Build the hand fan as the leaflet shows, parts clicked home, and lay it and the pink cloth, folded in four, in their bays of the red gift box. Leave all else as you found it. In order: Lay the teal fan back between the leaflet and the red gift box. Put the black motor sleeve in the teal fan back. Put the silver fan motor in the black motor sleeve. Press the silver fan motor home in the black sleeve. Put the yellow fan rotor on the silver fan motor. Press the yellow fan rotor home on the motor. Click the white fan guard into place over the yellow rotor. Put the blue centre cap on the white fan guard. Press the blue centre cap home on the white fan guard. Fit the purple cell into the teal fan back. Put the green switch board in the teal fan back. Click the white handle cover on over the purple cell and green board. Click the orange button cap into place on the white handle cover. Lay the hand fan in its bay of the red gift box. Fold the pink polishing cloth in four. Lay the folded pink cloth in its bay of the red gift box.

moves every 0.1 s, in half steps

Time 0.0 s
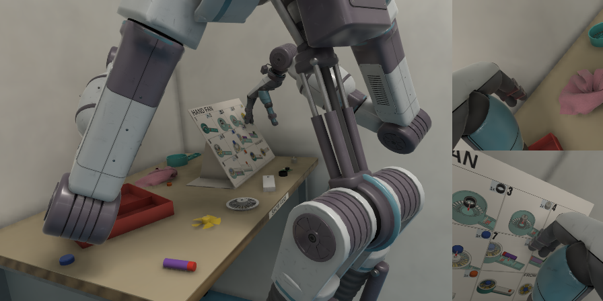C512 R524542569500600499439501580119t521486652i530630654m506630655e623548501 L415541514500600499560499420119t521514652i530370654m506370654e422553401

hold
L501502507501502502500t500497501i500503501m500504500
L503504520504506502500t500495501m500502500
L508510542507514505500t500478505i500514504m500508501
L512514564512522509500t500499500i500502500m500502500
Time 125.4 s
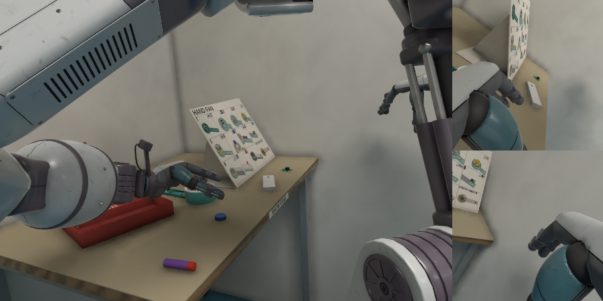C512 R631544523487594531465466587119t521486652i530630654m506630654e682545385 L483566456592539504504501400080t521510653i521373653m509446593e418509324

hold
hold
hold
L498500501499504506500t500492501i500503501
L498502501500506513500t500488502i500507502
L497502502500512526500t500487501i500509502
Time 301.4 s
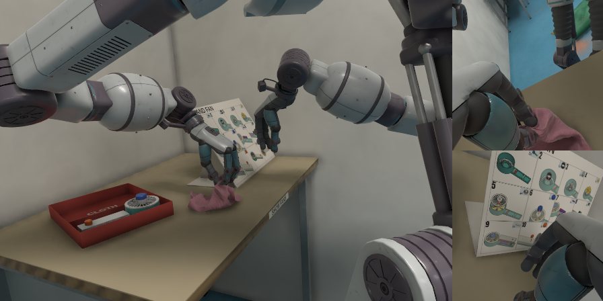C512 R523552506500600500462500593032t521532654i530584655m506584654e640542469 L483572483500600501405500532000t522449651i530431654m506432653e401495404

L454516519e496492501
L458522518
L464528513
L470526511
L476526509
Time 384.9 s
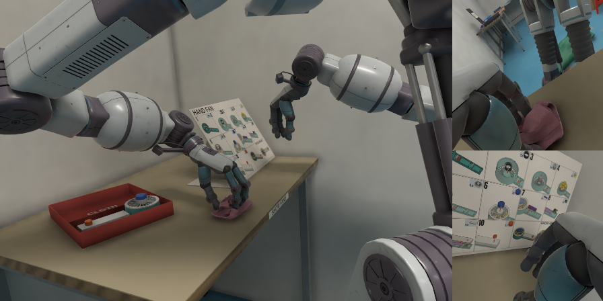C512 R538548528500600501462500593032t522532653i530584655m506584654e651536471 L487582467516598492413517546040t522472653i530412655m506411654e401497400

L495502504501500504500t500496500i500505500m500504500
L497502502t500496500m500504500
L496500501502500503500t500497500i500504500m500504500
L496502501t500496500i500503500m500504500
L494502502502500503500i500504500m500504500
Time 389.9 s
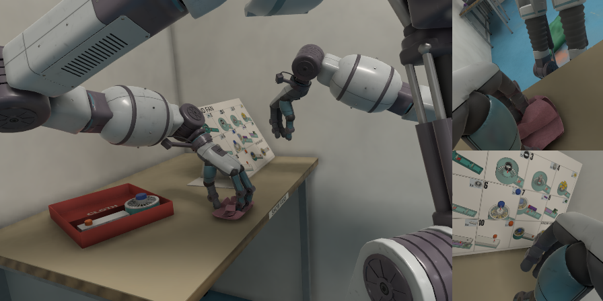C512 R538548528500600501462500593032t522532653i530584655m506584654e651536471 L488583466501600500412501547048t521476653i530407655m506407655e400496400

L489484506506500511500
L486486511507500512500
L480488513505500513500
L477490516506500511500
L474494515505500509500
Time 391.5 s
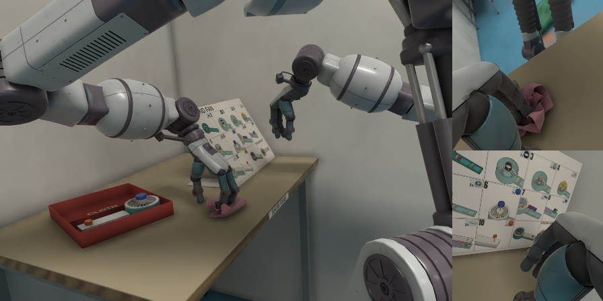C512 R538548528500600500462500593032t522532653i530584655m506584654e651536471 L477582473488599506413486547047t521476653i530408654m506408654e399494401

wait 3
Li500500501
hold
L498498501
L500492500
L502484499
L503478498502500499500t501499500i500502500
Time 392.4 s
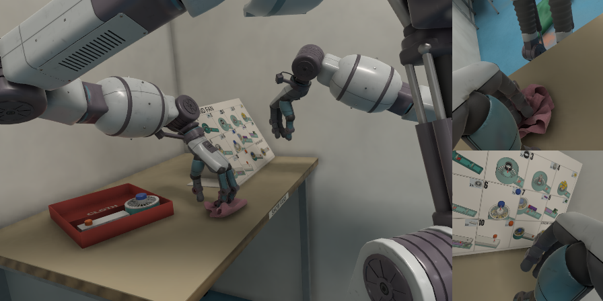C512 R538548528500600500462500593032t522532653i530584655m506584654e651536471 L477581473488599506413486547047t521476653i530408655m506408654e399493400

L508470497499500496500t501494499i500505499m500502499
L511466494498500494500t500497500i500504500m500503500
L516464495495500491500t500495500i500505500m500506500
L519466492494500489500t500494500i500507500m500508500
L524468491493500488500t500491500i500510500m500510500
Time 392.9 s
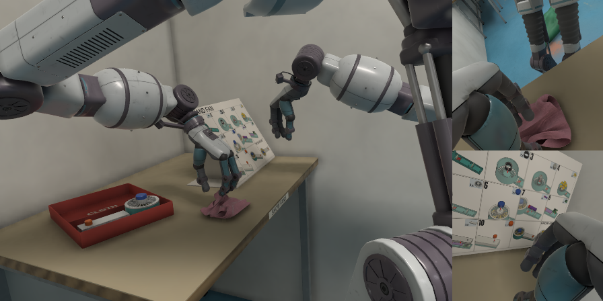C512 R538548528500600500462500593032t522532653i530584655m506584654e651536471 L481572471494600503412494547031t522468653i530417655m506416654e398491400

L524472491494500489500t500490500i500505500m500510500
L519478495495500491500t500496500i500505500m500504500
L513488497t500498500i500504500m500504500e499494506
L504496499498500497500i500502500m500501500
Lt500493498i500504498m500503499
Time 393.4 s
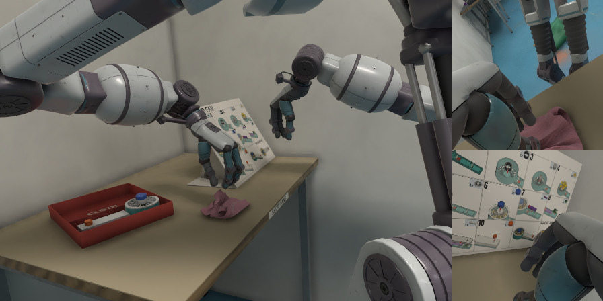C512 R538548528500600501462500593032t522532653i530584655m506584654e651536471 L484568470500600500412500547017t522461653i530424655m506424654e398490400

Lt500499500i500501500m500501500
Lt500499500i500502500
Lt500497500i500503500m500501500
L500504503t500500499i500500499m500498500
L498508507t500509500i500490500m500490500
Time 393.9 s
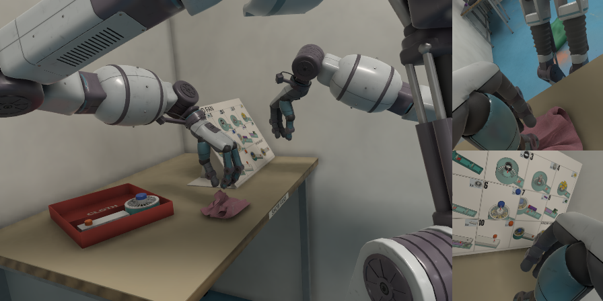C512 R538548528500600501462500593032t522532653i530584655m506584654e651536471 L484568470500600500412500547010t522457652i530428654m506425654e398490400

L497514512499500498500t500516501i500483501m500485501
L495520517t500514501i500485501m500488500
L495524514
L496524511m500498500
L499524508499500498500
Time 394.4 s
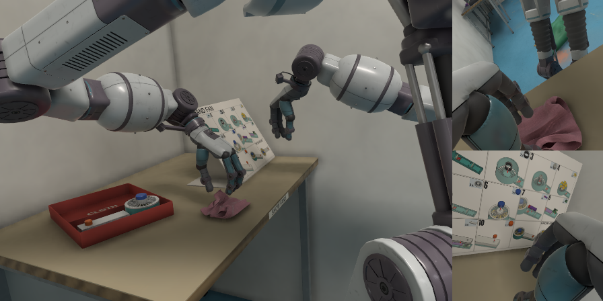C512 R538548528500600501462500593032t522532653i530584655m506584654e651536471 L483573474501600499412501547044t521474653i530410655m506410654e400493402

L501524507
L500526503499500498500t500501500m500499500
L498528501500500497500
L500524500499500496500
L500516500t500499500i500502500m500502500
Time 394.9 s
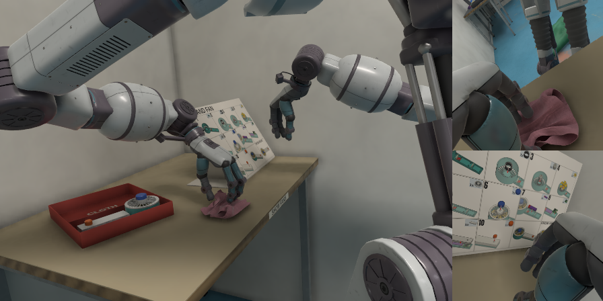C512 R538548528500600501462500593032t522532653i530584655m506584654e651536471 L483580474504600498412504547045t521475653i530410655m506409655e401496403

L503508500499500498500t500497500i500503500m500501500
L506504498498500497500t500499500i500501500m500501500
L506502498i500501500
L505502496t500495499i500504499m500502499
L505502496501500502500t501488498i500508498m500505499
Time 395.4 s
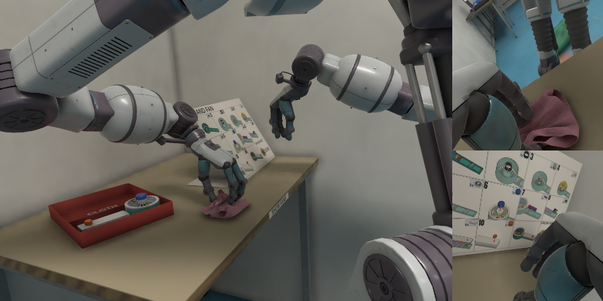C512 R538548528500600501462500593032t522532653i530584655m506584654e651536471 L485581474505600497412506547037t522470653i530414654m506411654e402497404

L506502495502500503500t501483497i500511498m500506499
L508500497502500503500t501486497i500509498m500505499
L508500497502500503500t500493498i500505499m500504499
L508502497t499509503i500495502m500500501
L508504497t499508504i500497503m500502502
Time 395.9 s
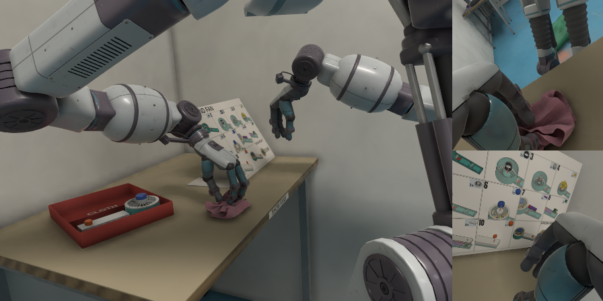C512 R538548528500600501462500593032t522532653i530584655m506584654e651536471 L486581473503600499412503547021t522461652i530421654m506417654e402497403

L508504497501500502500t499505503
L506502495501500504500t500498500i500503500m500504500
L506504495500500500500t500498500i500502500m500501500
L506506498498500497500t501492498i500505498m500503499
L504508499t501487496i500509497m500504498
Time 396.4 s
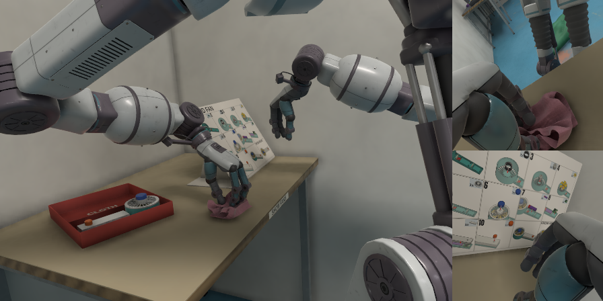C512 R538548528500600501462500593032t522532653i530584655m506584654e651536471 L488582472503600499412503547018t522460653i530423654m506420654e402498403

L504508499499500498500t501484495i500510497m500505498
L505510496
L503510498
L502508499i500504499m500502500
Lt501495499i500505499
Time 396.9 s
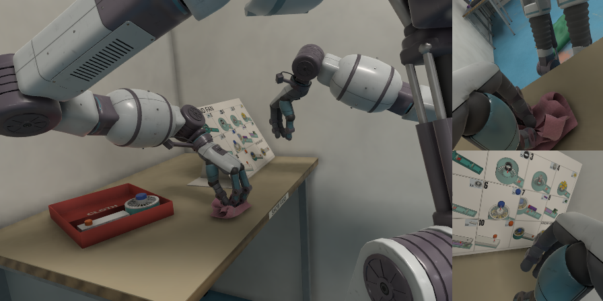C512 R538548528500600501462500593032t522532653i530584655m506584654e651536471 L489584472503600498412504547000t522449649i530430652m506426653e403499404

Lt501494499m500502500
hold
Lt500496499
Lt500499500i500503499
Lt499502501i500501500m500499501
L500502500t499503501
L500498500t499506502i500497501m500498501
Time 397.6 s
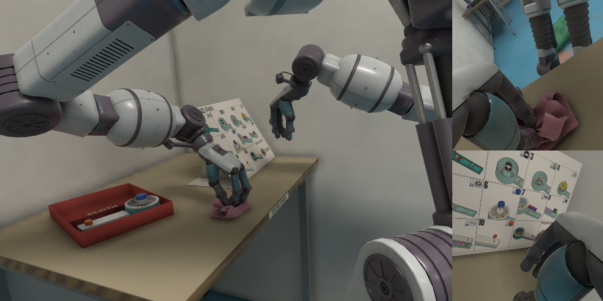C512 R538548528500600501462500593032t522532653i530584655m506584654e651536471 L489584472503600498412504547001t522449651i530430653m506426654e403500404

L498494501501500502500t499511502i500493501m500497501
L497488500502500503500t499512502i500492501m500496501
L497482500502502503500t500510502i500495501
L494478499502502503500t500505501e493482501
L491478502t500503500i500498500m500498500
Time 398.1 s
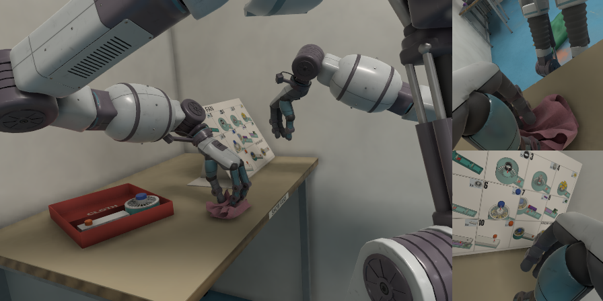C512 R538548528500600501462500593032t522532653i530584655m506584654e651536471 L488580472501600500412501548020t521463654i530422655m506422655e402497403

L487478503t500503500i500497500m500497500
L486480501499500498500t500502500
L482480504498500497500
L484484505498500494500
L485490504497500492500
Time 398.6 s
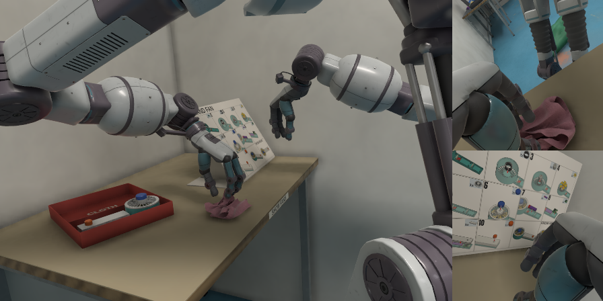C512 R538548528500600501462500593032t522532653i530584655m506584654e651536471 L485575472503600499412503547025t521465653i530419655m506419655e400494402

L491494502
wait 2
L500500500
hold
Lm500499500
L503502500500502500500t500502500i500498500m500498500
L507506499498504501500
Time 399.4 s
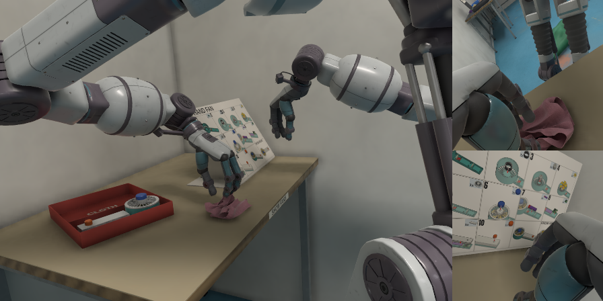C512 R538548528500600501462500593032t522532653i530584655m506584654e651536471 L484575472505600498412505548027t521465653i530418655m506418655e400494402

L514510499500510503500
L518512496500514503500
L518516496501516502500
L513520497501514502500
L506524498501512502500
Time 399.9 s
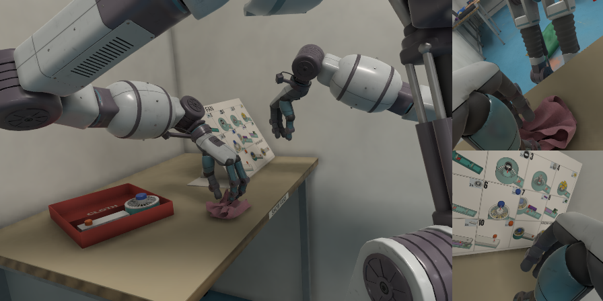C512 R538548528500600501462500593032t522532653i530584655m506584654e651536471 L487578472503600498418504557029t521467653i530417655m506417655e403497406

L503524498498510501500
L503522498
L503520498500504500500
L502516499
L502514499
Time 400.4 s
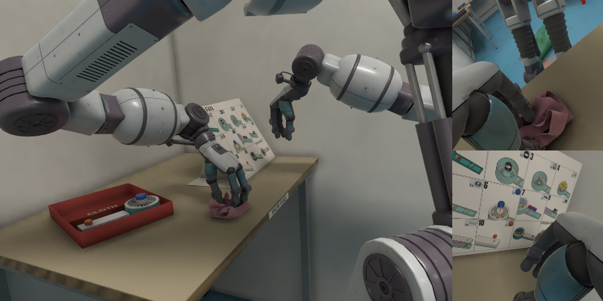C512 R538548528500600501462500593032t522532653i530584655m506584654e651536471 L488583471503600497421504562029t521467653i530417655m506417655e405500408

Lt501501500
hold
hold
hold
L502504499t501504500i500497500m500497500
L503504498i499496500m500496500
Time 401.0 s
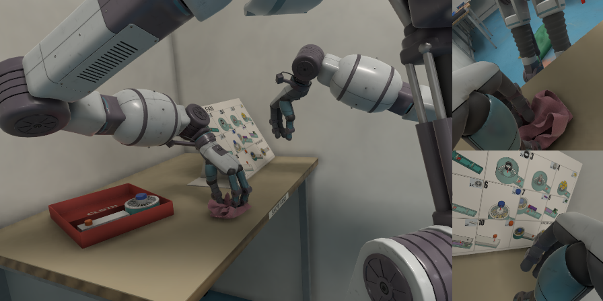C512 R538548528500600500462500593032t522532653i530584655m506584654e651536471 L488584471503600498421503562030t521467653i530417655m506416655e405501408

L505504496t501505500i499496500
L505504493500500500500t500506501i500495500m500495500
L505504493t500506501i500495500
L503504495t500508501i500494500m500494500
L505504496500498500500t501507500i500497500m500497500
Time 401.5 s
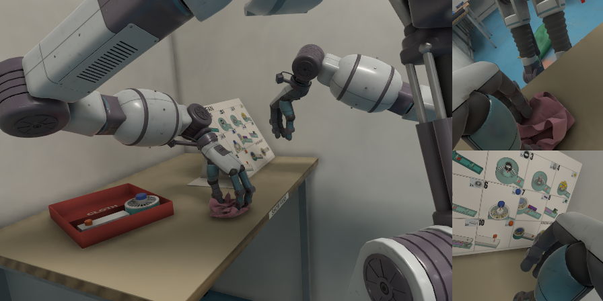C512 R538548528500600501462500593032t522532653i530584655m506584654e651536471 L489584470502600498421503562045t521474653i529408655m506408655e405501408

L505504496t501509500i500497500m500497500
L505504496500500500500i500499500m500499500
L503504495t501509500i500497500m500497500
L503504495500500500500
hold
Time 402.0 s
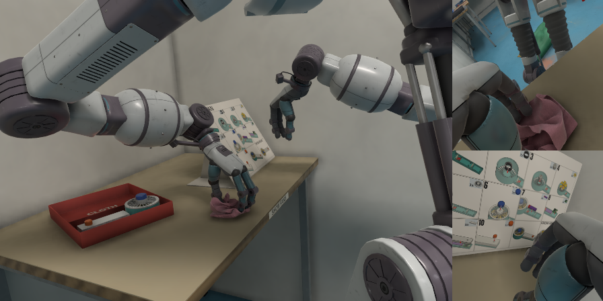C512 R538548528500600501462500593032t522532653i530584655m506584654e651536471 L490584469502600499421502561056t522482653i529405655m506405655e405501407

L500504500t500504500m500499500
hold
Lt500502500
Lt500501500
hold
L500500500500500500500t500495500i500503500m500502500
L500498500t500490499i500506499m500503499
L500496500t500488499i500507499m500504499
L499488498t500493500m500503500
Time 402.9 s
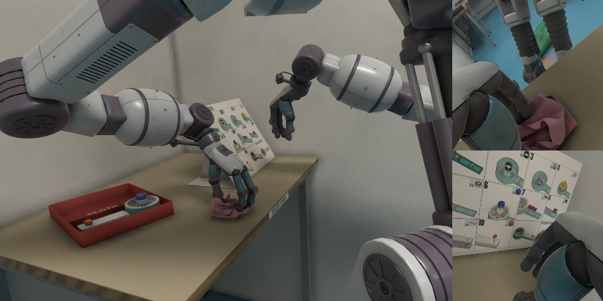C512 R538548528500600500462500593032t522532653i530584655m506584654e651536471 L491584469501600499421501561048t522476652i529409654m506407654e405501407

L499480498m500503500
L499472498498496501500m500503500
L498466501498494501500t500501500
L497458502501490502500m500502500
L497454505501486502500t500501501i500498501m500500501
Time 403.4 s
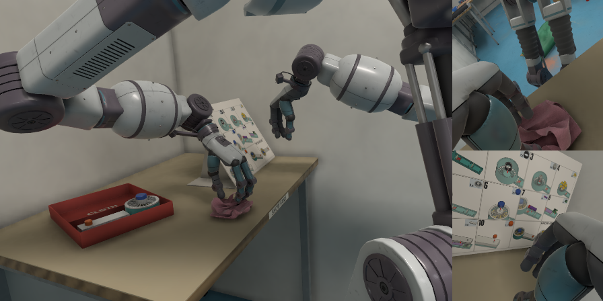C512 R538548528500600500462500593032t522532653i530584655m506584654e651536471 L490576470501600499419501558040t522472653i529412654m506411654e403498406

L496452508501484502500t500497501i500502501m500503501
L496454511500484500500m500504500
L496464511500486500500t500495500i500505500m500505500
L497476510500490500500i500501500m500501500
L498488504t500492498i500504499m500502499
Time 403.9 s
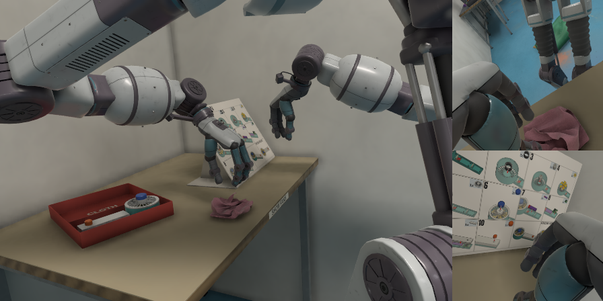C512 R538548528500600501462500593032t522532653i530584655m506584654e651536471 L489567472500600500412500548032t522468653i529415655m506416655e400493404

Lt499500500i501500500m500501500
Lt500496499i500504499m500502499
Lt501492498i500506499m500504499
Lt500502500i500500501m500500501
L502502499500504500500t499502501i500499501m500501501
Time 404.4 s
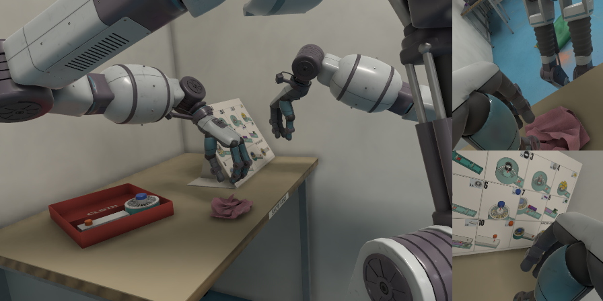C512 R538548528500600501462500593032t522532653i530584655m506584654e651536471 L489565472500600500412500547021t522461652i530420654m506419654e400493404

L505504493502510503500t499501502i500502501m500504501
L510506484506522508500i500505500m500505500
L516510475511534514500t500496500i500505500m500506500e509502524
L520514467514544517500i500502499m500501499e511504530
L521516466516548518500t501492498i500505499m500503499
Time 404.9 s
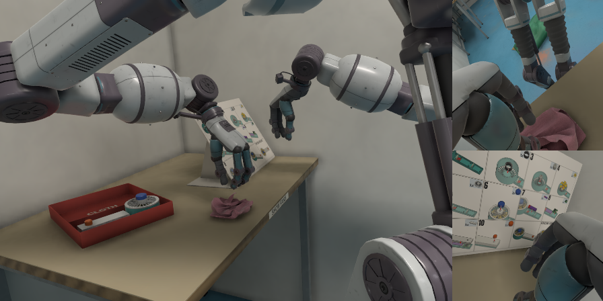C512 R538548528500600501462500593032t522532653i530584655m506584654e651536471 L491567468492599507425489565016t521461653i530424654m506424654e402494408

L518518465515546516500t500498500i500502500m500501500
L515520473513538513500t500497499i500502500m500502500
L510524480509526508500t500491497i500505498m500504499
L506528488505514503500t500501500i500499500m500500501
L502530496t500498500i500502500m500501500
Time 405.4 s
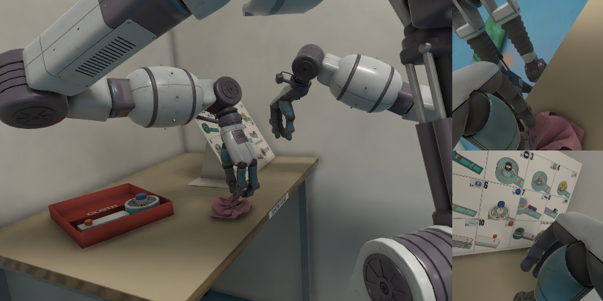C512 R538548528500600501462500593032t522532653i530584655m506584654e651536471 L494573462487597521448476582004t522453651i530429653m506427654e404497410

L500530500t501494499i500504499m500502499
L500530500500500500500t500504501i500499501m500499500
L500530500t499506502
L502526499501500502500
L502520499i500498500
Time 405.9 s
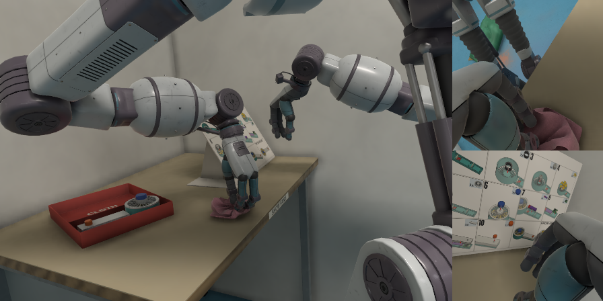C512 R538548528500600501462500593032t522532653i530584655m506584654e651536471 L495580462487597521448475582011t521458653i530427655m506426654e405500410

L500516500501500502500i500499500
L500512500
L500510500
Lm500496502
hold
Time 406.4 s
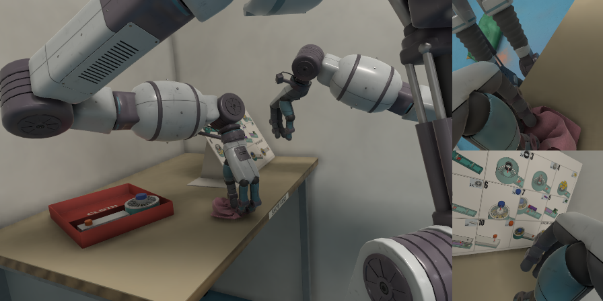C512 R538548528500600500462500593032t522532653i530584655m506584654e651536471 L495583462487597521449475582012t521458653i530426654m506426654e406501410

Lm500499500
hold
Lt500501500i500498501
L497500502t500502500i500496500m500498500
L494500505t500501500i500497500m500499500
L494500505499500498500t500504500i500494500m500496500
L495500507496500495500t500501500i500497501m500499500
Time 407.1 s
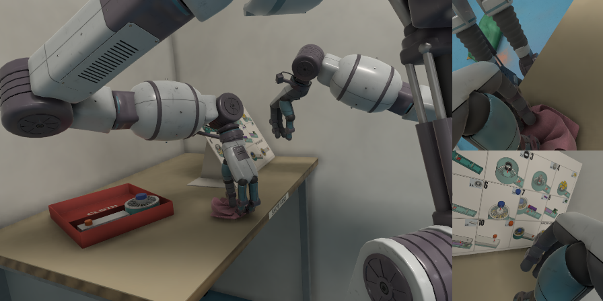C512 R538548528500600501462500593032t522532653i530584655m506584654e651536471 L494583463487597521448476582018t521461653i530422654m506422654e406501410

L495500507495500497500t500504500i501494500m500496500
L495502507495500497500t500501500i501497500m500499500
L495502507495500497500t500504500i500494500m500496500
L495502507495500497500t500502500i500497501m500499500
L495502507496500498500t500505500i500494500m500496500
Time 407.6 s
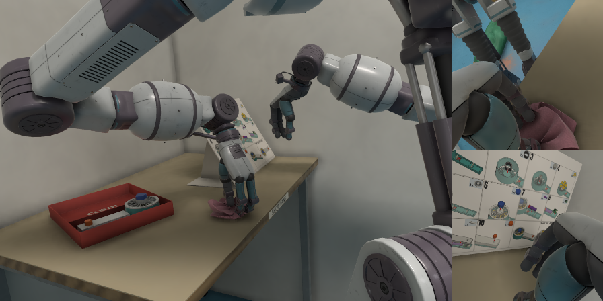C512 R538548528500600501462500593032t522532653i530584655m506584654e651536471 L493583464490598517448481583026t521465653i530417655m506419654e406501411

L496502508496500498500t501501500i500497500m500499500
L496502508496500498500t501504500i500494500m500496500
L498502507495500497500t500502500i500497500m500499500
L495502507495500497500t500505500i500495500m500496500
L496502508495500497500t500502500i500497501m500498500
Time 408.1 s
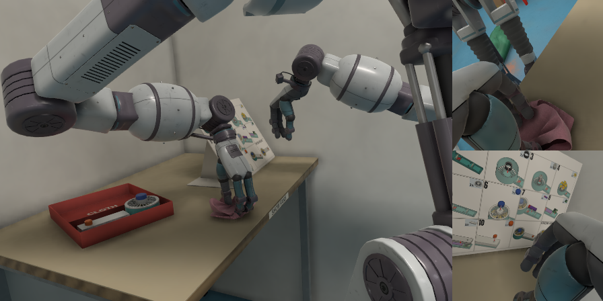C512 R538548528500600501462500593032t522532653i530584655m506584654e651536471 L492583466493599511447487584036t521470653i530411654m506414655e406501412

L496502508495500497500t500504500i500495501m500495500
L496502508495500497500t500502500i500497500m500498500
L496504508495500497500t500505500i500495500m500496500
L496504508495500497500t500502500i500498500m500499500
L496502508495500497500t500504500i500496500m500496500
